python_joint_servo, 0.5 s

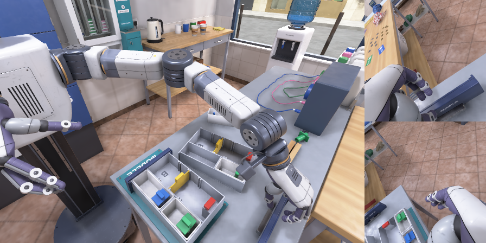R joints 113 23 -87 133 -114 90 3, 433 44 1171, 39 73 -56, 67 -65 -36, 96, tips 15 -12 123, 21 106 124, 4 106 125, -13 107 122, -28 104 102. L joints 91 38 -99 52 83 -49 20, 768 354 975, -1 1 -100, -100 -3 1, 24, tips 15 -27 124, 24 -67 125, 6 -66 125, -10 -40 66, -22 -39 60. Torso joints 703. Base. Camera 744 38 1424, -55 56 -62, 71 70 -1
right.servo_j([1.968, 0.407, -1.510, 2.322, -1.993, 1.567, 0.052])
right.gripper.move(0.096)
right.move_thumb(0.015, -0.012, 0.123)
right.move_index(0.021, 0.106, 0.124)
right.move_middle(0.004, 0.106, 0.125)
right.move_ring(-0.013, 0.107, 0.122)
right.move_little(-0.028, 0.104, 0.102)
left.servo_j([1.586, 0.661, -1.731, 0.901, 1.455, -0.850, 0.348])
left.gripper.move(0.024)
left.move_thumb(0.015, -0.027, 0.124)
left.move_index(0.024, -0.067, 0.125)
left.move_middle(0.006, -0.066, 0.125)
left.move_ring(-0.010, -0.040, 0.066)
left.move_little(-0.022, -0.039, 0.060)
torso.move(0.703)
base.move(0.000, 0.000, 0.000)

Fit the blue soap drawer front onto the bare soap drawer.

left.servo_j([1.569, 0.648, -1.721, 0.870, 1.467, -0.838, 0.328])
left.move_middle(0.006, -0.067, 0.125)
left.move_little(-0.021, -0.039, 0.060)
